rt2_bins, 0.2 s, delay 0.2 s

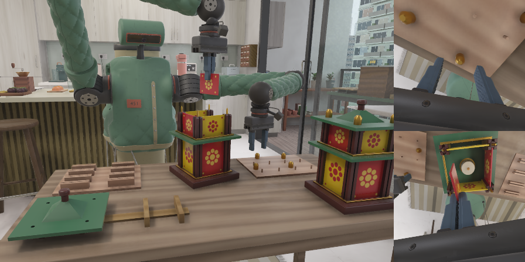R 616 177 1090, 0 -1 -100, 36 -93 0, 2. L 536 407 817, 0 0 -100, 24 -97 0, 51. Camera 1490 -108 1115, -94 26 -22, 27 96 1

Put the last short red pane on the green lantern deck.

0 129 130 120 128 128 124 255 128 127 128 128 128 128 137
